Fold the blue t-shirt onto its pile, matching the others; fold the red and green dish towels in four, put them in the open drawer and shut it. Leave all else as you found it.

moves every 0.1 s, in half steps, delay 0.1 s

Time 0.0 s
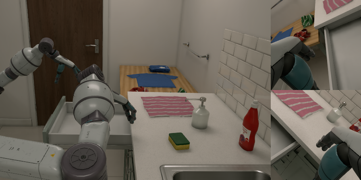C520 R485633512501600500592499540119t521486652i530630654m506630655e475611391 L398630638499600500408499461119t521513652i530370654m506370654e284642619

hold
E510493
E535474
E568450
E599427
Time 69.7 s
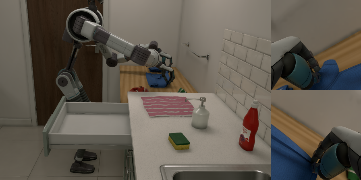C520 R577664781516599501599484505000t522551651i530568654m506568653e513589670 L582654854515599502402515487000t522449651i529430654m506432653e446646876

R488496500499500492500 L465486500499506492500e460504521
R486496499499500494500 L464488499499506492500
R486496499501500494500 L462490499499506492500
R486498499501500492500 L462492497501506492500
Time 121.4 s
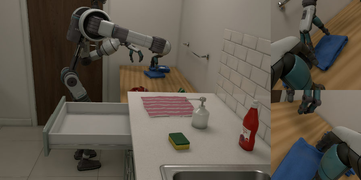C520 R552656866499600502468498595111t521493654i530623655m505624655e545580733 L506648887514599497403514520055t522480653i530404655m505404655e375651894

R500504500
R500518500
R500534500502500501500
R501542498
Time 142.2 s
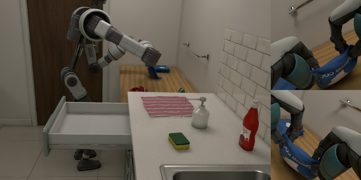C520 R539638832512596524581477553007t523548651i529573654m506576653e532595690 L530640860525597492404524486004t522452652i530427654m505427654e402664866

R505454515506502496500e509490510 L507452517503502492500
R505456515506502494500e509490510 L507454517503502492500
R505454515506502494500 L507452517503502492500
R503456516506502496500 L504458518503502492500
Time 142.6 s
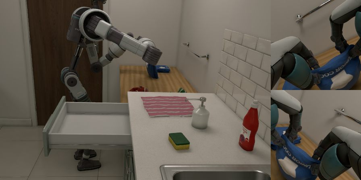C520 R541628836516595528581471551007t523548651i529573654m506576653e534593693 L532630863530595495405529488004t522451652i530427654m505427654e407662870

R497464520504502495500 L499466525502502494500
R492470527504502495500 L497470531502504494500
R492472529503504497500 L497470531502504494500
R494472530503504497500m500498499e514498537 L497472531501504496500
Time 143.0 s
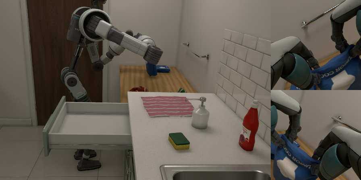C520 R540621841519593531581467548007t523548651i529573654m506576653e536592697 L532623869534594495406533491004t522451652i530427654m505427654e409659875

R492472527504504495500e514494537 L495472530501504496500
R492472527504504495500m500498500 L495472530502502494500
R492470529503502497500 L496470528502502494500
R491474531503502497500 L497474533503504497500
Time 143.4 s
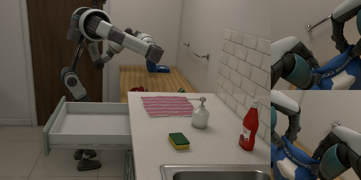C520 R539614847523592533581464545006t523548651i529573654m506576653e538592706 L532616875537593496407537493004t522451652i530427654m505427654e409657880

R490482535503504497500i500493498 L495482538503504497500
R490488539503504499500 L494488540
R490488541503502499500t500506498e506502547 L493490542501502498500
R490488541503502499500m500498499e506498547 L495488543503502497500
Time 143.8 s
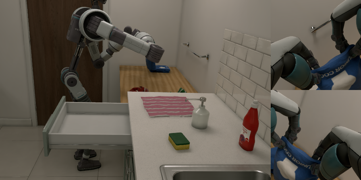C520 R537611854524591534582462542006t523548651i529573654m506575654e540593715 L531613883538592496408538496004t522451652i530427654m505427654e409655886

R488488538503502499500e504502548 L494488540503502497500
R488490538503502499500e502506547 L494488540503502497500
R490488539505502498500e502504547 L494488540
R491490531e500502536 L495492532501502498500
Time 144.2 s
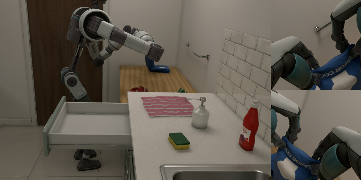C520 R535608863526590536582460540006t523548651i529573654m506575653e541593726 L530610892540591498409540498004t522451652i530427654m505427654e406652891

Re500502519 L496496516
R499498502500502500500
hold
hold
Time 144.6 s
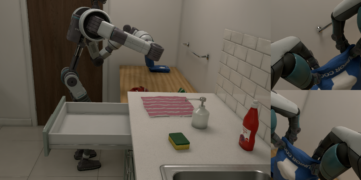C520 R534607866527589536583460539006t523548651i529573654m506575653e541594730 L529609895541591498409541499004t522451652i530427654m505427654e405651893

hold
hold
L501500503
hold
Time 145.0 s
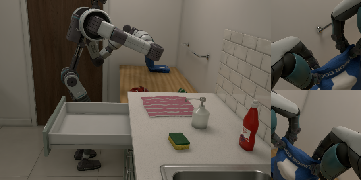C520 R534607866527589536583460539006t523548651i529573654m506575653e541594731 L529609895541591498409541499004t522451652i530427654m505427654e405651893

hold
hold
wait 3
R500500517499500502500 L500500517501502503500
R500500534501500504500 L502500535e505488517
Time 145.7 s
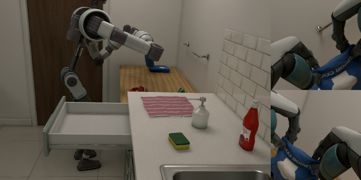C520 R534607866526589536583460539006t523548651i529573654m506575653e541594731 L529609895541591498409541499004t523451652i530427654m505427654e405651893

R500498542501500504500 L503500546502500505500e506486519
R500500542499500504500 L503502544502500505500
R500498540501502504500e500494542 L502498541502502505500
R500498540501502504500 L502498541
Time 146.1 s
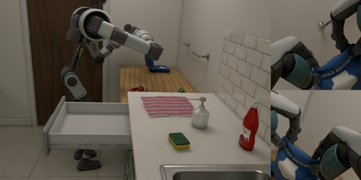C520 R534607875523590536584463539006t523548651i529573654m506575653e540594738 L530609904537593499407537501004t523451652i530427654m505427654e406648897

R500496540501500504500 L502498541501500504500
R500498540501500504500 L502500541502500505500
R500500540497502508500 L505500540503502510500
R503502539495502513500 L505502540502502513500
